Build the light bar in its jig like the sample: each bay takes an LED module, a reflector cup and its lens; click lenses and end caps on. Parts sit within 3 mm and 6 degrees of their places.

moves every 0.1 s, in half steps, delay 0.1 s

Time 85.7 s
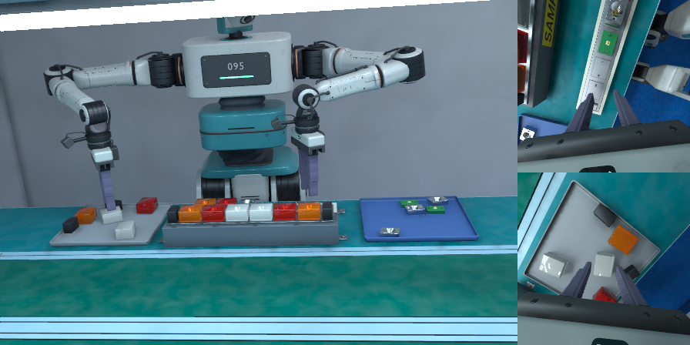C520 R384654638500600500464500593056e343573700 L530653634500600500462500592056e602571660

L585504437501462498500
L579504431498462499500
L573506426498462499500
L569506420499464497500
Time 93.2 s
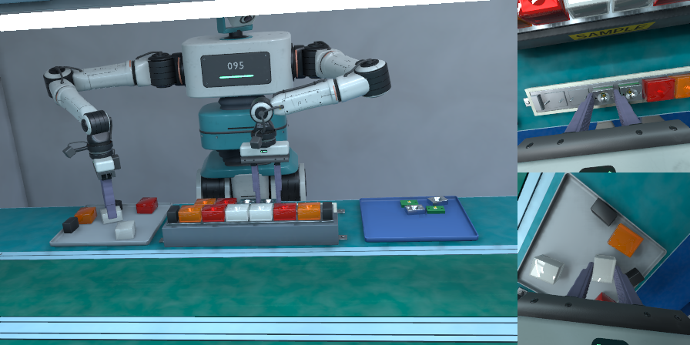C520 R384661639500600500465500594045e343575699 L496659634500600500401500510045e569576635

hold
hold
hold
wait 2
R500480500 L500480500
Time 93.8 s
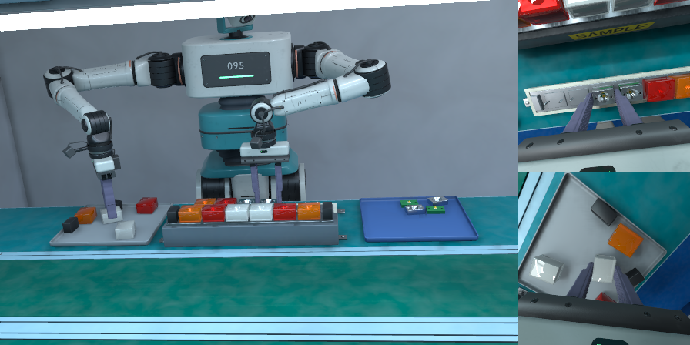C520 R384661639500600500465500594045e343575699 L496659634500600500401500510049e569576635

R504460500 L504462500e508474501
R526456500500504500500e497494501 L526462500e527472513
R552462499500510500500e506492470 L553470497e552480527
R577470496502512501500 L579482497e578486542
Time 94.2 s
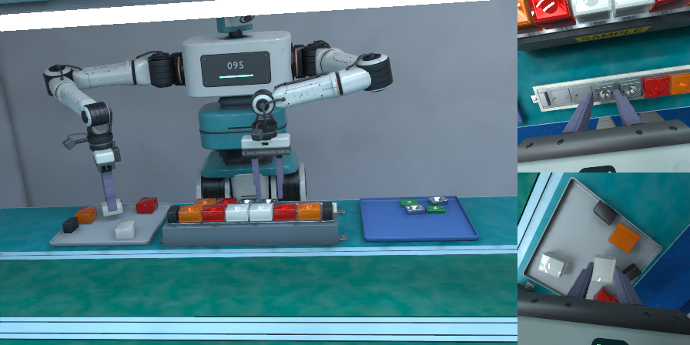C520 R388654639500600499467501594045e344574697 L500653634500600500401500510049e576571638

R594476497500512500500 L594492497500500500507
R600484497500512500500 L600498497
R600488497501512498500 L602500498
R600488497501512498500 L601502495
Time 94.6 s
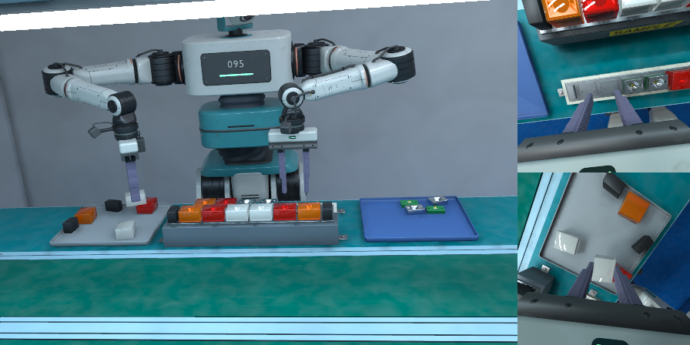C520 R408649638499600500476500597045e350571679 L521651633500600499401500510056e596570653

R602490498500514500500 L601504495
R602492498498514499500 L600504497
R600494497499512497500e568492422 L600504497501500498500
R600494497501512498500 L600506497e538506582
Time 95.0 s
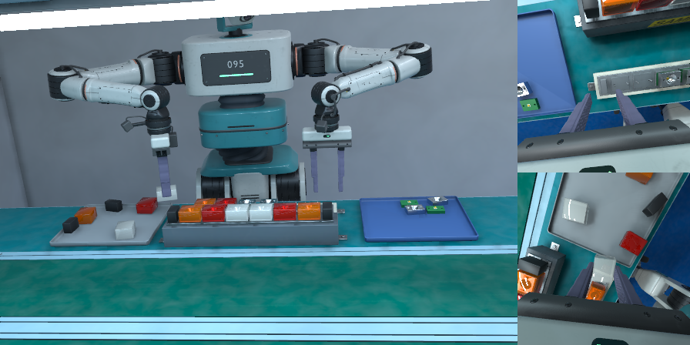C520 R428647637499600500485500599045e359571665 L541651632499600500401500510056e606571667

R600494497501514498500 L601506495
R603498496499514497500 L601506495
R603502496499512497500 L600510497
R601502495498512499500 L600512497
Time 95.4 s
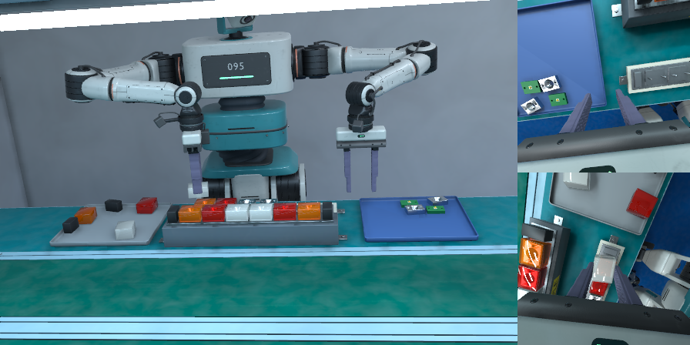C520 R454646636500600500496500600045e383570645 L566653631500600500401500510056e615574689

R598504498500512500500 L598514496
R589508499501512498500 L588514496
R576512498499512497500 L574514497
R555516496499510497500 L555516498
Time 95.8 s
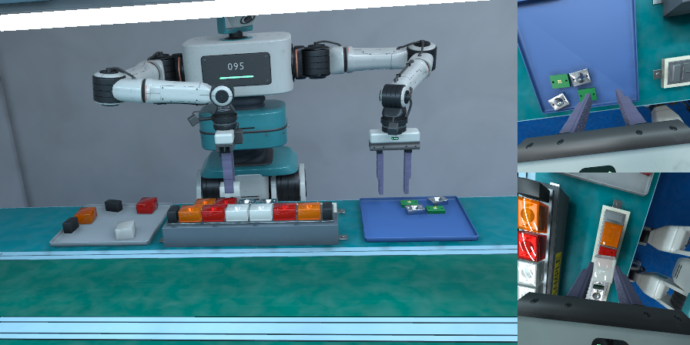C520 R472647636499600501504499600045e398571639 L584656630499600500401499510056e617575697

R536518497498508499500 L538516498
R516512498 L520510499
R504504500
R500500500501500498500
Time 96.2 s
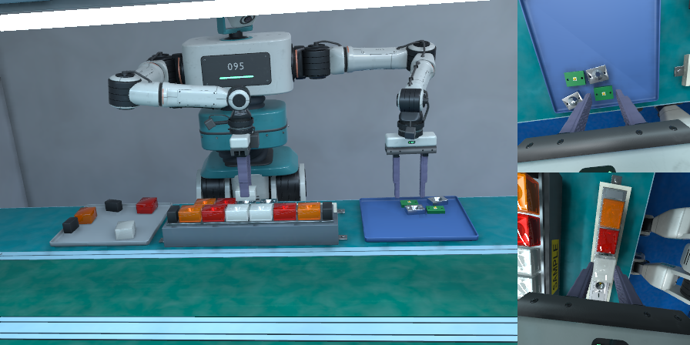C520 R481650635500600500510500599045e407573637 L593659630500600500401500510056e617575699

hold
hold
R500508500 L500508500
R500518500 L498516499
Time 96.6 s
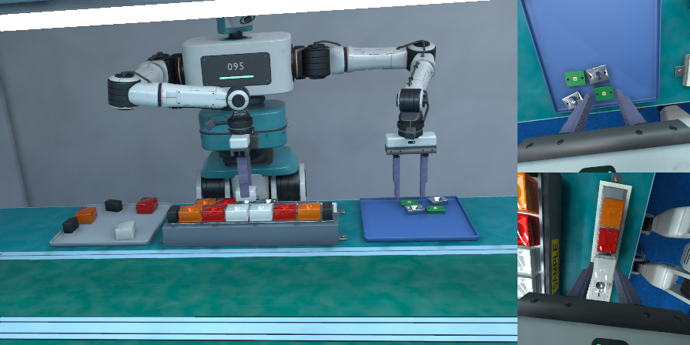C520 R481650635500600500511500599045e406574637 L593659630500600500401500510056e617575699

R500526500 L498524499
R500530500 L500526500
R500526500e504506500 L500518500
R500522500 L500508500500500500460
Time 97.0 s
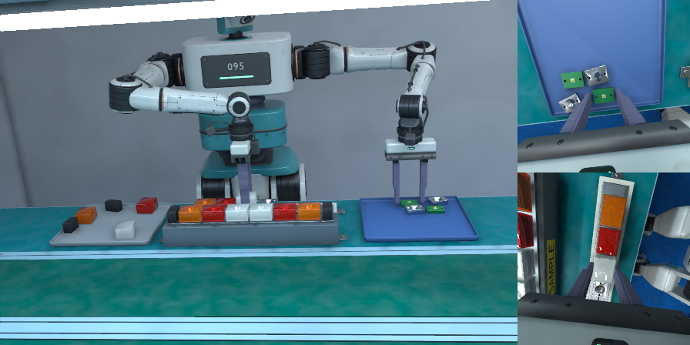C520 R481656635500600500510500599045e407576637 L593664630500600500401500510056e617575698

R500518500 L500502500500500500460
R500516500 L500500500500500500460
R500514500
R500520500 L501502498500500500460
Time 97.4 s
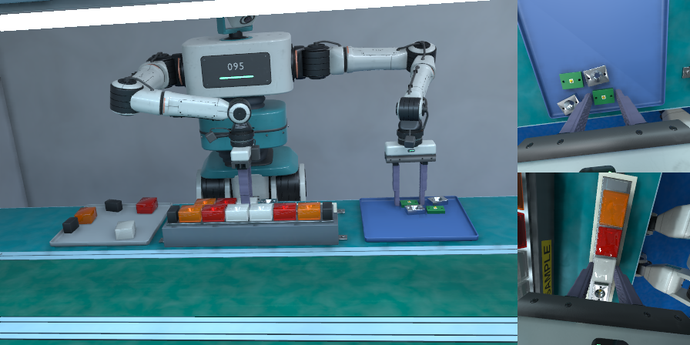C520 R481659635500600500511500599045e407577637 L593664630500600500401500510046e617575698

L501502498500500500490
R500520500500500500500 L501502498500500500490
R500512500 L500502500500500500490
R500506500500500500510
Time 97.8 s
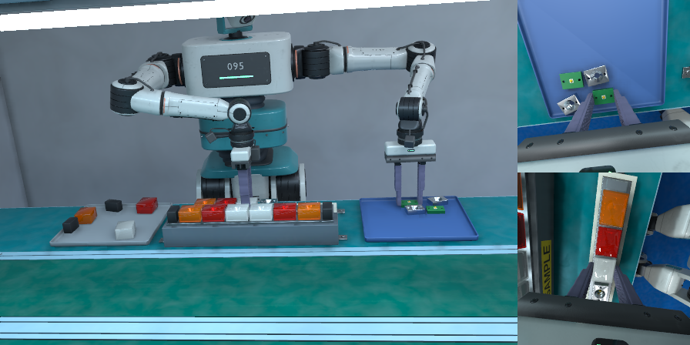C520 R481659635500600500511500599045e407577637 L593664630500600500401500510045e617575698

R500504500500500500508
hold
hold
hold
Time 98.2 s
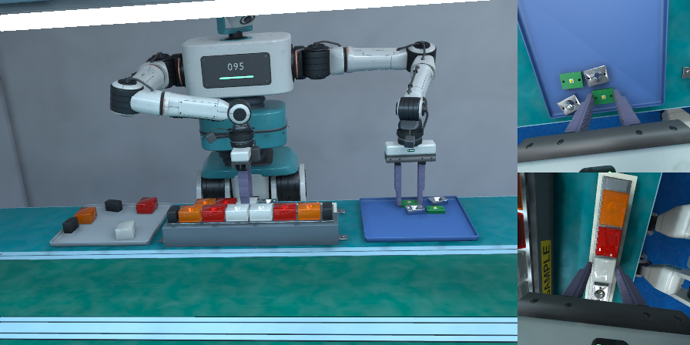C520 R481660635500600500511500599053e407578637 L593664630500600500401500510045e617575698

hold
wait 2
R500480500 L500482500
R496462500500502500500 L498464499
R471462503500516500500 L478458500
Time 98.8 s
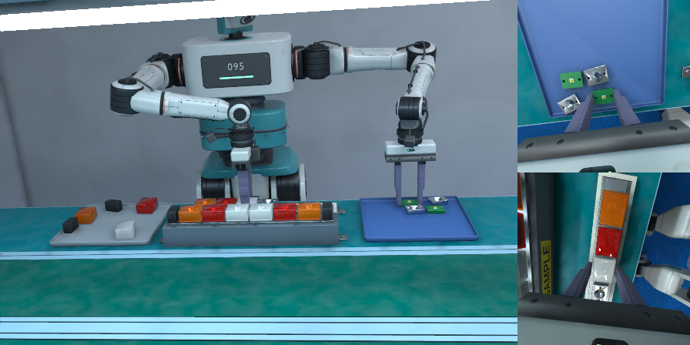C520 R481657635500600500511500599053e406575637 L593662630500600500401500510045e617575699

R443472507500530500500 L456462502
R418484506500538500500 L431470500
R405492501500542500503 L411482501
R400496492502542501500 L402488502
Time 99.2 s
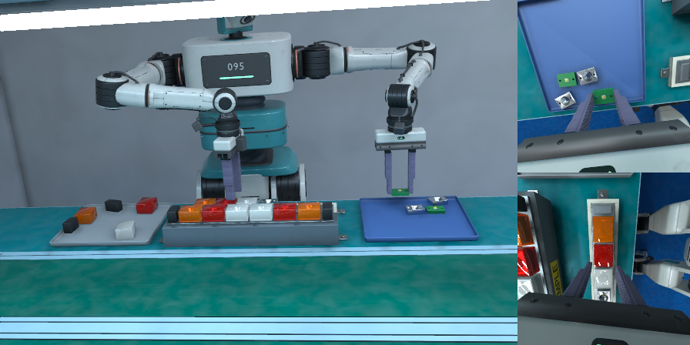C520 R467651636501600499534500594053e389573642 L581654630501600500401501510045e617575694

R399498488502542501500 L402492502
R402498482501542503500 L402494502
R402500476501542503500 L402496502
R404502470502542501500e433492555 L402496502
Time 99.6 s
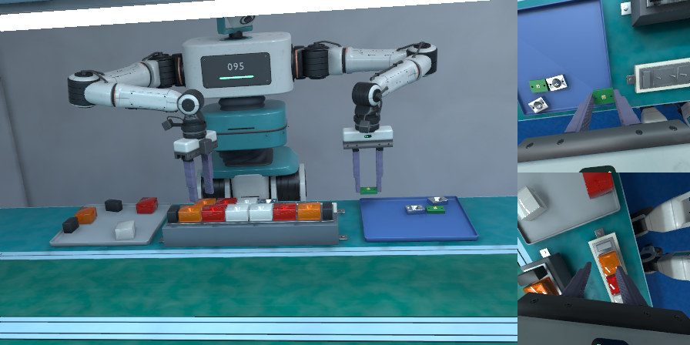C520 R445651633500600500563500578056e370573653 L560652631501600500401501510045e613575679

R404502466500542500500 L402496502
R406500460499540502500 L402498502
R409502459499540502500 L402500502
R410506455499542502500 L404502503
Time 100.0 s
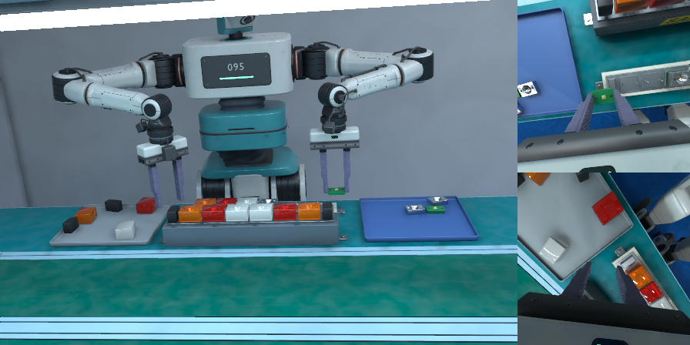C520 R426651626500600500582500557056e361572663 L540652631501600500401501510045e606576666

R413506452500542500500e486506518 L404504503e432460421
R423506454500542500500e487500521 L413506502e431456429
R435510459499540502500 L428506501
R453512466499534502500 L445510502
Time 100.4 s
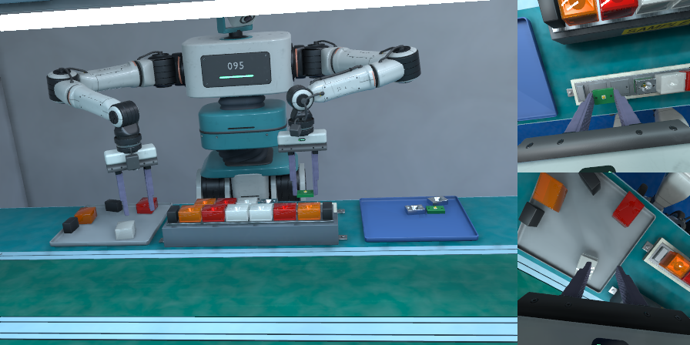C520 R407652616501600501596499528056e355573670 L520653632501600500401501510045e591571648

R469510475499526502500 L463512500
R484506487499514502500 L481508499
R497502497497504501500
hold
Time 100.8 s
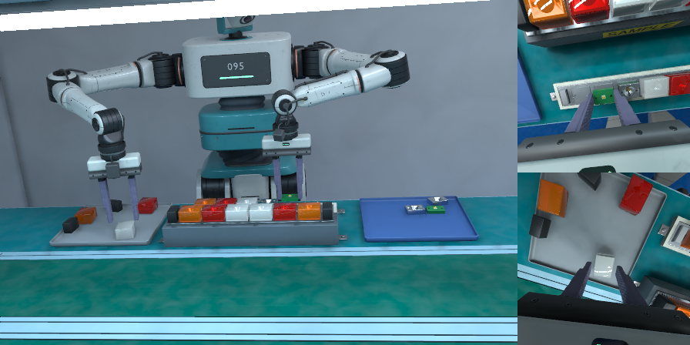C520 R400654611500600501600500508056e355574670 L511655632501600500401501510045e583572643

R500500500500500500500
hold
R500500500
hold
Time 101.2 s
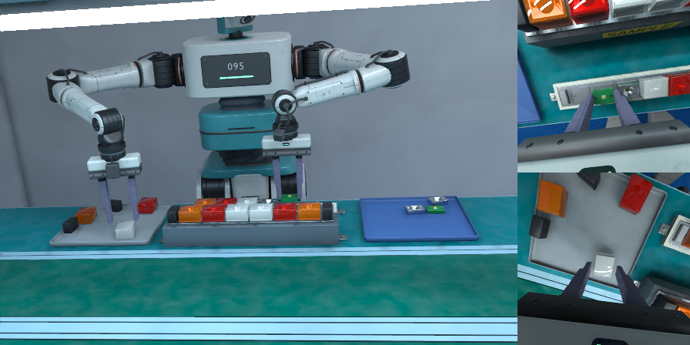C520 R400654611500600500600500508056e355574670 L511655632500600500401500510045e584572643

R500504500 L500504500
R499508497500502500500 L500508500
R499510497 L500510500
R499510497500502500500 L500510500
R501510498 L500510500
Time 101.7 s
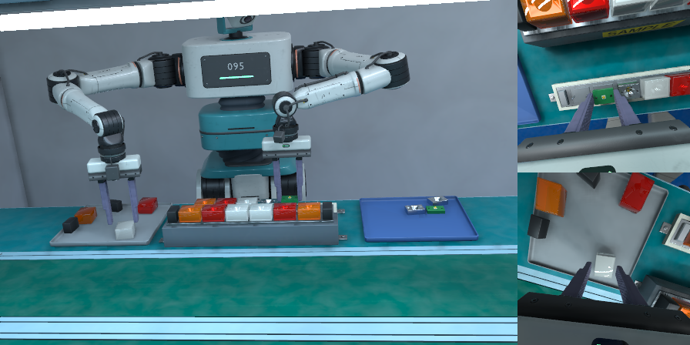C520 R399656611500600500600500507056e355574670 L511657632500600500401500510045e583573643

R500510500 L500510500
R500510500 L500510500
R500508500 L500510500
R500508500 L500510500
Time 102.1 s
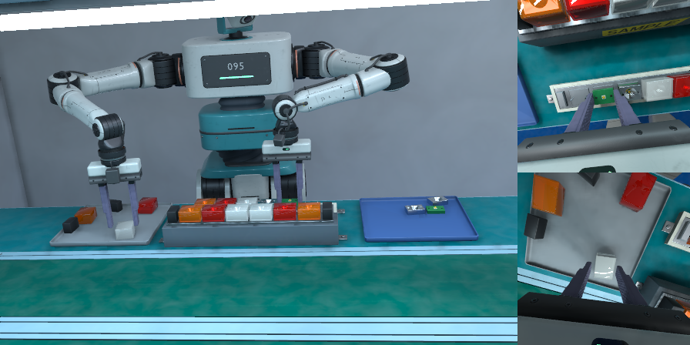C520 R399658610500600500600500506056e356575669 L511659632500600500401500510045e583575642

R500510500 L500510500
R500510500 L500508500
R500508500 L500508500
R500506500 L500506500
